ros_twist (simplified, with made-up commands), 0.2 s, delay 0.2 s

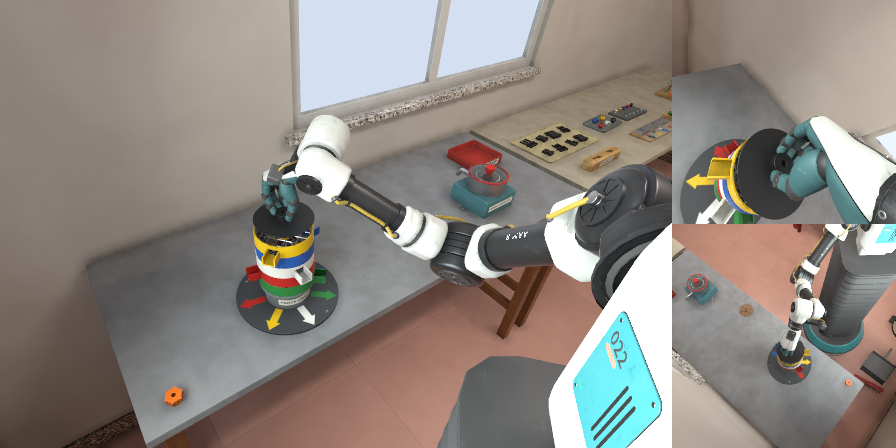R 502 -441 255, 0 0 -100, 89 -46 0, 24, tips 15 27 124, 21 65 125, 4 68 125, -13 61 122, -28 64 109. Base. Camera 254 218 790, 15 -76 -63, -97 -22 3

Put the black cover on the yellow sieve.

twist: {linear: {x: 0.001, y: 0.000, z: -0.062}, angular: {x: 0.00, y: 0.00, z: 0.00}}
gripper: {position: 0.009}
thumb: {thumb_x: 0.000, thumb_y: 0.000, thumb_z: 0.000}
index: {index_x: 0.000, index_y: 0.000, index_z: 0.000}
middle: {middle_x: 0.000, middle_y: 0.000, middle_z: 0.000}
ring: {ring_x: 0.000, ring_y: 0.000, ring_z: 0.000}
little: {little_x: 0.000, little_y: 0.000, little_z: 0.000}
cmd_vel: {linear: {x: 0.000, y: 0.000}, angular: {z: 0.00}}
